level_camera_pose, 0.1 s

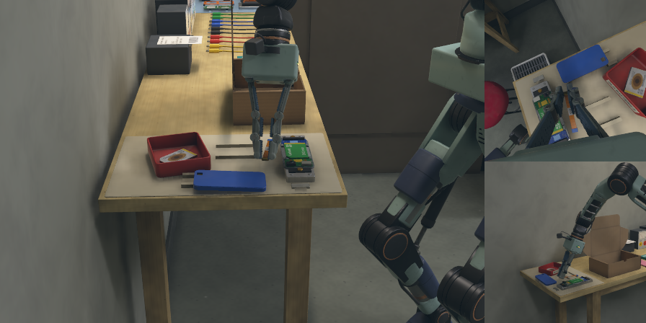R 36 480 1025, -7 90 -43, -99 -1 15, 12. Camera 524, 0 44 90, 100 1 0
R509620506493590457401499515012

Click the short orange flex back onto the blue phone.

R518615506497590457400500505007
